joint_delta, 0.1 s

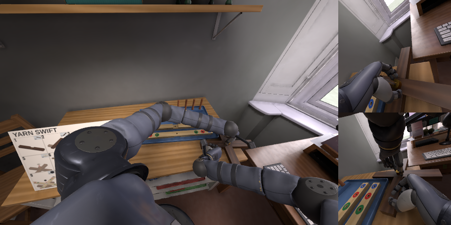R joints 75 -12 -130 83 -164 81 13, 522 146 34, 55 58 -60, 74 -68 1, 1, tips 19 34 123, 17 56 124, 6 44 73, -10 41 65, -21 39 58. L joints 63 26 -83 85 33 -63 65, 616 75 43, 0 0 -100, -100 7 0, 35, tips 15 -22 124, 24 -71 125, 7 -72 125, -10 -40 65, -21 -39 60. Torso joints 702. Base. Head 46 44. Camera 104 58 638, 50 52 -69, 72 -69 0

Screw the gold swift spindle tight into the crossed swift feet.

R491497497487506486495505t497498501i498505502m500500500r500500500l501500500 L486430524457436327712499t500500499i500500500m500500500r500499500l500500500 T499
